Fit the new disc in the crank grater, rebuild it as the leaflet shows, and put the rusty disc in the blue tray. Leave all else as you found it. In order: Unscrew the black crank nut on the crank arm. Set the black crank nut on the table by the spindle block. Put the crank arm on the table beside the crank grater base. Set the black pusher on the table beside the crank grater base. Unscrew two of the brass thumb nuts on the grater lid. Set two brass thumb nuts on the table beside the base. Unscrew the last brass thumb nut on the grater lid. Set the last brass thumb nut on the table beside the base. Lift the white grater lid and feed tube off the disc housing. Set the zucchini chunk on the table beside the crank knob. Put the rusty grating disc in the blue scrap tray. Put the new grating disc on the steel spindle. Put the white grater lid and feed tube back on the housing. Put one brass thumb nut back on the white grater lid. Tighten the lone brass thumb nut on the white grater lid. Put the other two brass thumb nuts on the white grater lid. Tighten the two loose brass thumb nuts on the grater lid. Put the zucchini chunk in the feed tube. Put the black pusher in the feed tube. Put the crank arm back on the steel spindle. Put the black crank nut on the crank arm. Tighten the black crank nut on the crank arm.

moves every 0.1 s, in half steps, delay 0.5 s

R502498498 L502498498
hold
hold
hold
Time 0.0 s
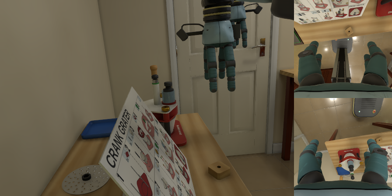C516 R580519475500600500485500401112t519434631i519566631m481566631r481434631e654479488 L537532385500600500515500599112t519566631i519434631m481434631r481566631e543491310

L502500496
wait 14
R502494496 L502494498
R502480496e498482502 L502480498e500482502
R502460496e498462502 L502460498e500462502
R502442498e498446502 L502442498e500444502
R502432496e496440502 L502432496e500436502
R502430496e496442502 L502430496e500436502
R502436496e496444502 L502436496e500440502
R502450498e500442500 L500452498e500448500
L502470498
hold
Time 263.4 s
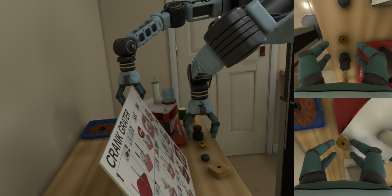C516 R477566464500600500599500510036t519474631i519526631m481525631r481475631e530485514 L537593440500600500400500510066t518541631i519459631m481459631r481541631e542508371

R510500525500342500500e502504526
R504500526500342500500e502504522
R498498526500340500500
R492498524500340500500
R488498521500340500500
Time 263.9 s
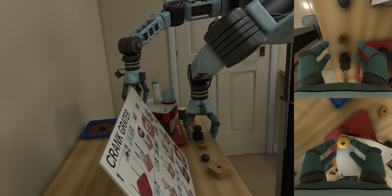C516 R481566467500600500538500593036t519474631i519526631m481526631r481475631e530483519 L537593440500600500400500510066t518541631i519459631m481459631r481541631e542508371

R485500519500340500500
R481498513500340500500
R479498509500340500500
R478498502502342500500
R478498498500350500500
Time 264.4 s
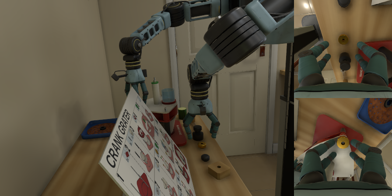C516 R480566472500600500436500577036t519474631i519526631m481526631r481475631e530484524 L537593440500600500400500510066t518541631i519459631m481459631r481541631e542508371

R484498497500390500500
R494500498500434500500
hold
R502498500
hold
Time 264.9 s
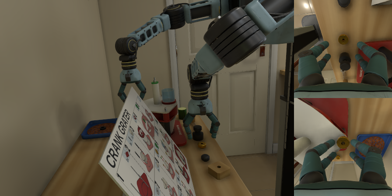C516 R475566474500600500402500480036t519474631i519526631m481526631r481475631e530487522 L537593440500600499400500510066t518541631i519459631m481459631r481541631e542508371

R502498500
hold
Rt500505500i500495500m500495500r500505500
hold
Rt500505500i500495500m500495500r500505500
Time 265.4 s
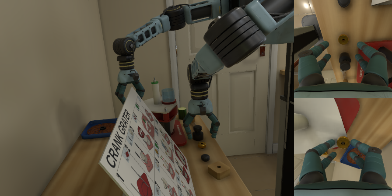C516 R474566473500600500412500453036t519474631i519526631m481526631r481475631e530488521 L537593440500600500400500510066t518541631i519459631m481459631r481541631e542508371

Rt500505500i500495500m500495500r500505500
Rt500501500i500499500m500495500r500505500
Rt500503499i500495499m500496499r500505499
Rt500508497i500487495m500490496r500510496
Rt500513495i500480492m500484493r500516493
R508498503500526500500t500513495i500480492r500514493
R514498503500574500500t500514495i500479492m500490496r500510495
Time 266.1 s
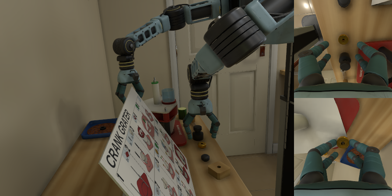C516 R474566473500600500412500453026t519479632i519521631m481519631r481481631e530488521 L537593440500600500400500510066t518541631i519459631m481459631r481541631e542508371

R522498504500618500500r500506497e503486516
R526498502500646500500r500506498
R528498496500658500500
R527498492500662500500
R525498486500662500500
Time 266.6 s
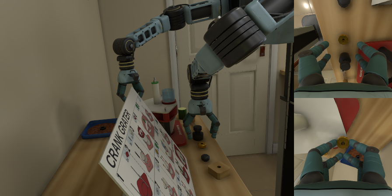C516 R474566473500600500409500458023t518480631i519520631m481506626r481494626e530488521 L537593440500600500400500510066t518541631i519459631m481459631r481541631e542508371

R521498481500662500500
R516498479500662500500
R512498477500662500500
R506498474500662500500e498496474
R500498474500662500500e498492468
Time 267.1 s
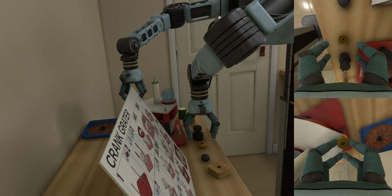C516 R479566473500600500415500553023t518481631i519520631m481506627r481494627e530485524 L537593440500600499400500510066t518541631i519459631m481459631r481541631e542509370

R496498476500662502500
R491498479500662502500
R485498483500664500500
R483498487500664500500
R480498493500662500500
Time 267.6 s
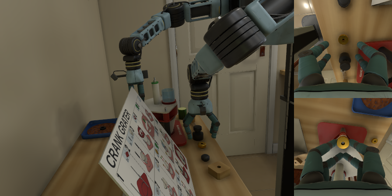C516 R481566469501600500508500600023t518481631i519520631m481506627r481494627e530484520 L537593440500600499400500510066t518541631i519459631m481459631r481541631e542508370

R478498496500662500500
R478498502500662500500
R479498507500662500500
R481498513502662502500
R485498517502662500500
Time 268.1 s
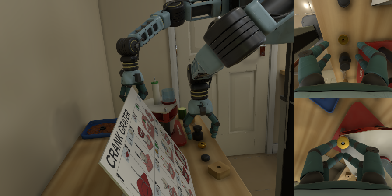C516 R478566465501600500593500537023t518481631i519520631m481506627r481494627e530484514 L537593440500600500400500510066t518541631i519459631m481459631r481541631e542508371

R488498521500662500500
R494498524500662500500
R500498526500662502500
R504498526500662500500e497482510
R507498521500636500500e499482508
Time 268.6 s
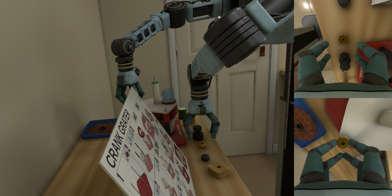C516 R473567466500600500576500434023t518481631i519520631m481506627r481494627e530485511 L537593440500600499400500510066t518541631i519459631m481459631r481541631e542508371

R507498515500590500500
hold
hold
hold
hold
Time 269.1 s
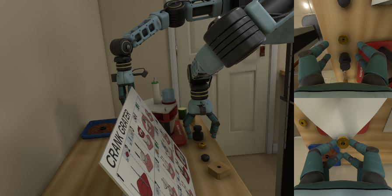C516 R472567470500600500476500403023t518481631i519520631m481506627r481494627e529482513 L537593440500600500400500510066t518541631i519459631m481459631r481541631e542508371

Rt500510497i500484494m500496498r500505498
R502498500500498500500t500503499i500494498m500499499r500502499
R502498500500496500500t500499500i500501500m500501500r500499500
R502498498500494500500t500497500i500503500m500503500r500497500
R502498498500490500500t500495500i500505500m500505500r500495500
